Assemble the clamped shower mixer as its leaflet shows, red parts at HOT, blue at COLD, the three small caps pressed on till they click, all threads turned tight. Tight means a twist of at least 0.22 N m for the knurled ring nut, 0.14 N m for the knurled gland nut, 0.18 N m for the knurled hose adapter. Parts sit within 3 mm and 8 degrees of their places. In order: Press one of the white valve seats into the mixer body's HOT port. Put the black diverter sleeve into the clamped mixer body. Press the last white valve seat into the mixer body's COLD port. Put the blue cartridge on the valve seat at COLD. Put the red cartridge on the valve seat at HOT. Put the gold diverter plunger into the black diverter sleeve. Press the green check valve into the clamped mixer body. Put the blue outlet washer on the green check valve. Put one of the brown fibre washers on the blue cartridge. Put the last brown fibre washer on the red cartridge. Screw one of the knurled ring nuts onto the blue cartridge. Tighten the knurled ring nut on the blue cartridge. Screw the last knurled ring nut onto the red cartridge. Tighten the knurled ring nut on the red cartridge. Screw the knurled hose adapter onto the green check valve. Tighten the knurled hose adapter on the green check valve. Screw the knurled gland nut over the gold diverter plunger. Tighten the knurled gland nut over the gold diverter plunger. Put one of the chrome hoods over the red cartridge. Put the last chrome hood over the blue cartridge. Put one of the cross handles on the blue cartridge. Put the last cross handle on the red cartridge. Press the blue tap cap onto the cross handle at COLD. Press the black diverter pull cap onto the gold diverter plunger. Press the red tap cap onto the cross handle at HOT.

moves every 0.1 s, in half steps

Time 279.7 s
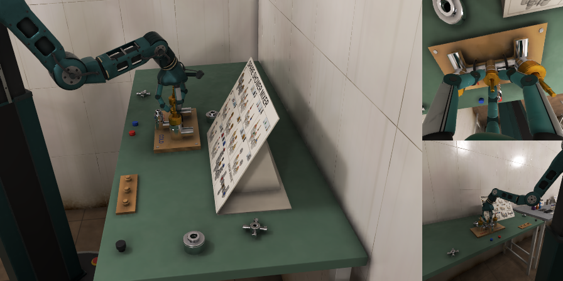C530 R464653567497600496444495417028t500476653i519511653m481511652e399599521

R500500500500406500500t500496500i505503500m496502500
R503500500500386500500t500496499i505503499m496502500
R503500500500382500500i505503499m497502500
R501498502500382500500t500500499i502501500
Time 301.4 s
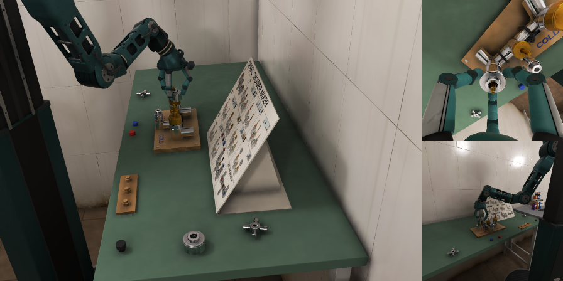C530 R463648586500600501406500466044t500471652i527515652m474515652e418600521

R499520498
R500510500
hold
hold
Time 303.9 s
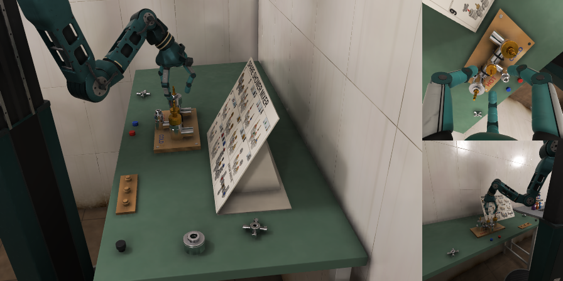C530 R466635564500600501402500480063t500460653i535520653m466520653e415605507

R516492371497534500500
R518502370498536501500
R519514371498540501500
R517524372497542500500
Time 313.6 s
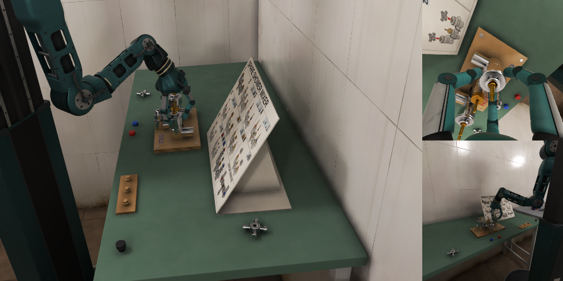C530 R466651549500600501400500491047t500468653i528516653m473516653e408607496

Rt500498500i501501500m498501500
Rt500498500i502501500m498501500
Rt500496500i504502500m496502500
Ri503502500
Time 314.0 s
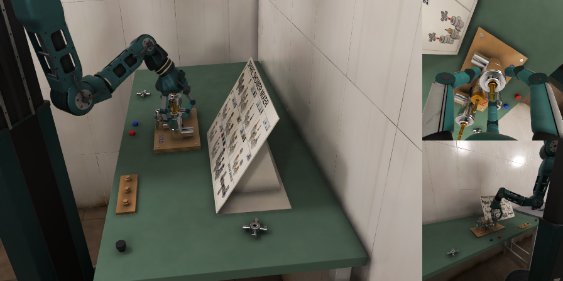C530 R466651549500600501400500491054t500465653i531518653m470517653e408607496

hold
hold
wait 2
R500480500t500498500i501501500m499501500
R502458496500502500500
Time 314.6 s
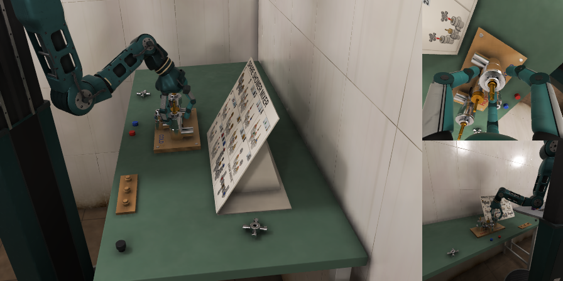C530 R466649549500600501400500491057t500463653i532519653m468518653e409607496

R506436481500506500500
R512422462500512500500
R519426437501520502500
R527442414501528502500
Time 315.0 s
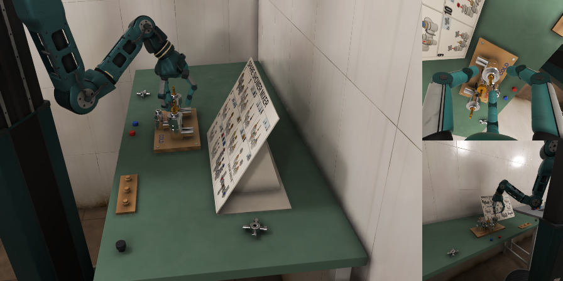C530 R469634541500600502400500500060t500461653i533519653m467519653e411607497

R532462394500536503500
R536478381500540503500
R538492377501544502500
R539502375501546502500
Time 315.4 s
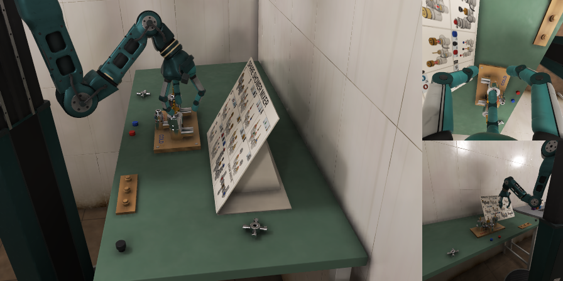C530 R476628517499600503404498529060t500461653i533519653m467519653e411607494

R539512375501546502500
R540518376501546502500
R540522376500544500500
R538524377500542500500
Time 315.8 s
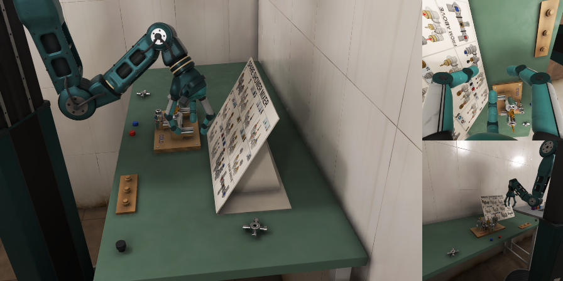C530 R484632490499600506419496559060t500461653i533519653m467519653e414607490

R538526377500540500500
R540526376500538500500
R541528378500534500500
R544532378500532497500
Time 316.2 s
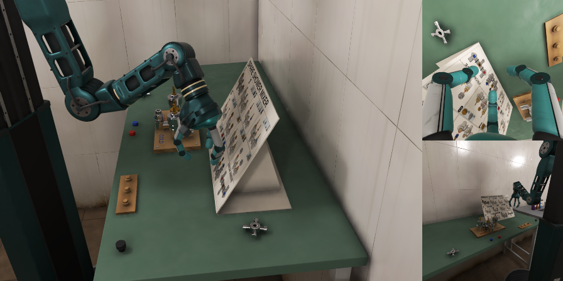C530 R493637464500600508438494579060t500461653i533519653m467519653e422605485

R545536380499528498500
R549540386497522500500
R560548406497516500500
R568558430494508499500
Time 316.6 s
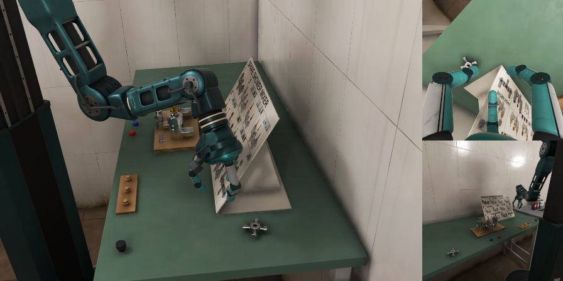C530 R503646441502600508452494588060t500461653i533519653m467519653e434601476

R571564469491494501500
R568564503488486501500
R554552521488484501500
R535538522492486499500
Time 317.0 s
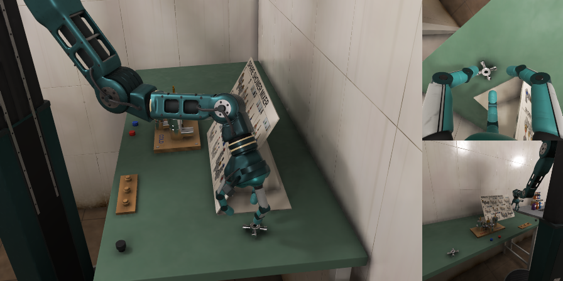C530 R517658438499600502447498584060t500461653i533519653m467519653e446594474

R518520514
R503506505499498498500
hold
R500502500
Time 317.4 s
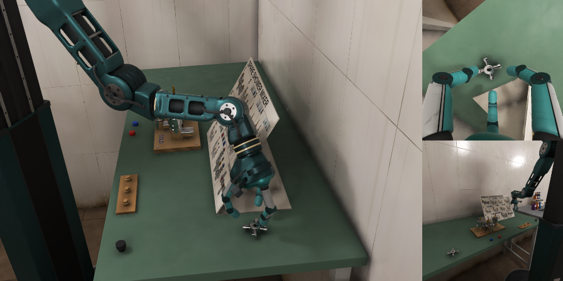C530 R519661439500600500444500583060t500461653i533519653m467519653e447594474

hold
hold
R498514501
R498528501
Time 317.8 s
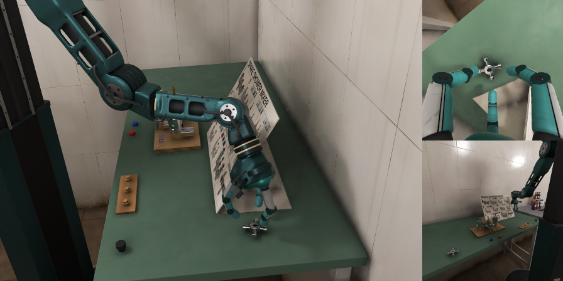C530 R519662439500600500444500583060t500461653i533519653m467519653e447594474

R498536501
R500538500
R501532502
R501520502
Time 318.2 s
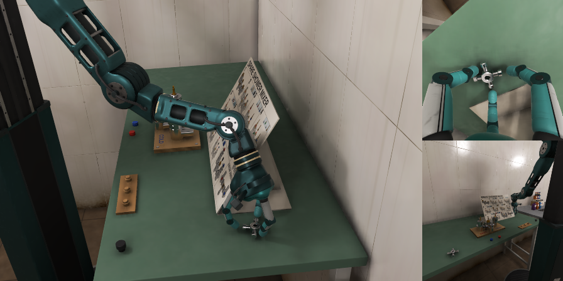C530 R519670440500600500444500583060t500461653i533519653m467519653e449592474

R500508500
hold
hold
hold
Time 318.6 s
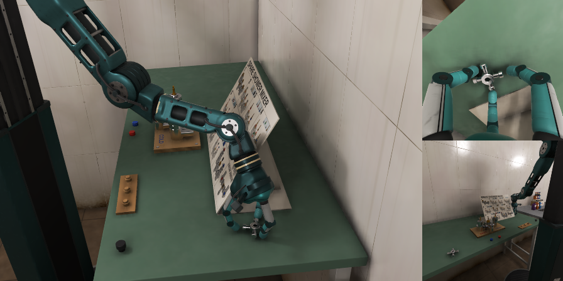C530 R519671440500600500444500583060t500461653i533519653m467519653e450592474

R500502500t500503500i497498500m503498500
Rt500506500i495497500m505497500
R500500500
Rt500506500i495497500m505497500
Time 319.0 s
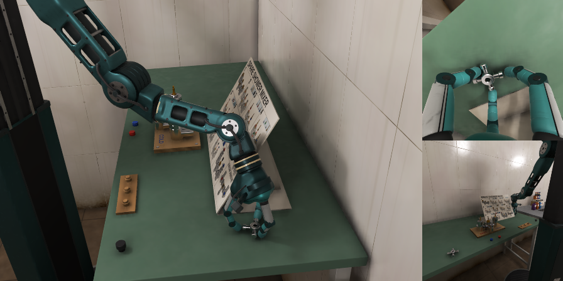C530 R519671440500600500444500583049t500467653i529517653m471516653e450592474

Rt500506500i495497500m505497500
Rt500506500i495497500m505497500
Rt500506500i495497500m505497500
Rt500503499i497498499m504498499
Rt500507497i491495496m509495496
Rt500511495i486492493m514492493
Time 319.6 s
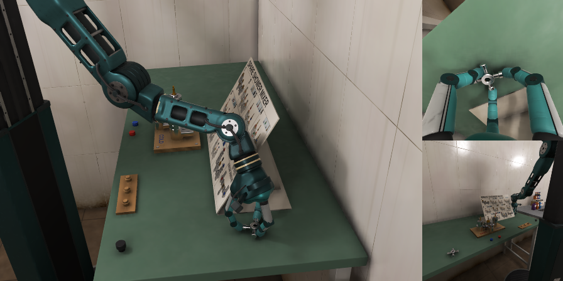C530 R519671440500600500444500583041t500471653i525515653m475514653e450592474

R500498500t500512495i486492493m514492493
R500482500
R500462500i487492495
R495440496500502500500m513492495
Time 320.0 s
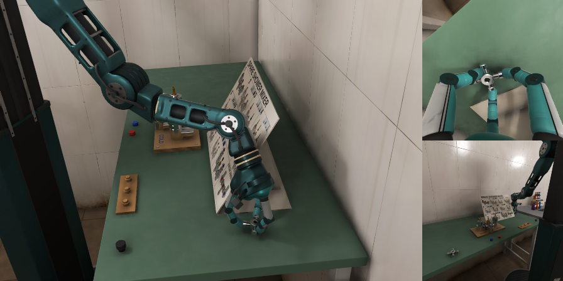C530 R519667440500600500444500583039t500471652i524514652m476514652e448593474

R485424493502504499500
R464424487508512497500
R442434484512518496500
R434442507512514499500
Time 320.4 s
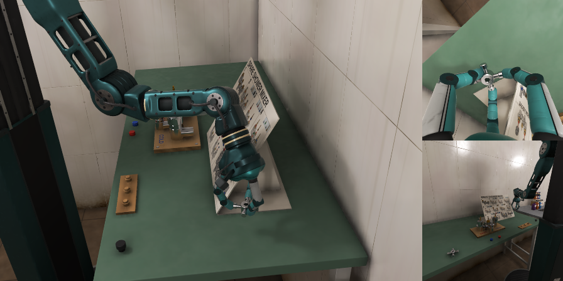C530 R512651437503600504451498587040t500472652i524514652m476514652e440598474

R438444541509506499500
R453448580504494499500
R468452606501486502500
R480460620500480503500
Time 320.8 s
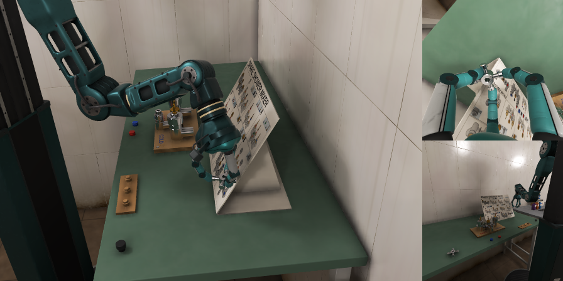C530 R501640452504600508449495586040t500472652i524514652m476514652e430603481

R490466625500478503500
R498468624498474504500
R502468624497472502500
R502468624498472501500
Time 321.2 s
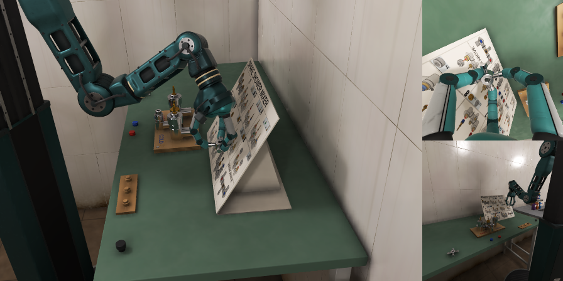C530 R500633479501600506434497575040t500472652i524514652m476514652e428604489

R503466625498472501500
R504466627498472501500
R501468626498474501500
R500468625498474501500
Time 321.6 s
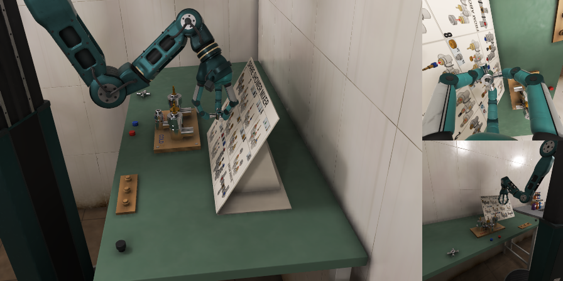C530 R500625506500600504420498560040t500472652i524514652m476514652e432602498

R499468623497474500500
R496468623497476500500
R494468622497476500500
R491470612500478500500
